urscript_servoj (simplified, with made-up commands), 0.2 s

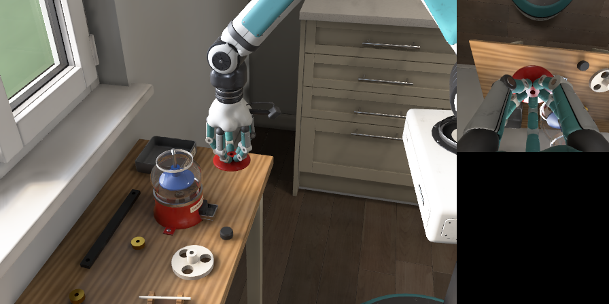R joints 11 27 112 0 40 -45, 539 -92 121, 0 0 -100, 83 56 0, 17, tips 0 -16 146, 15 -5 145, 9 13 146, -10 14 146, -16 -5 146. Torso joints 654. Base. Camera 384 862 801, 14 -81 -57, -99 -14 -4
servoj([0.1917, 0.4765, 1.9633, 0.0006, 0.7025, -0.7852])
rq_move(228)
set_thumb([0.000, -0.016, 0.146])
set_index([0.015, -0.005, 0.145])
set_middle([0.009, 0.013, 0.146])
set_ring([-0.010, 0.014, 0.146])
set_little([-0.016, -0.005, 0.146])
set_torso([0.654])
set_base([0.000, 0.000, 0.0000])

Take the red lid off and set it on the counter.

servoj([0.2009, 0.5658, 1.9815, -0.0036, 0.5943, -0.7912])
rq_move(251)
set_thumb([0.000, 0.004, 0.133])
set_index([-0.008, 0.004, 0.129])
set_middle([-0.006, -0.010, 0.127])
set_ring([0.005, -0.010, 0.127])
set_little([0.010, 0.003, 0.128])
set_base([0.000, 0.000, -0.0001])
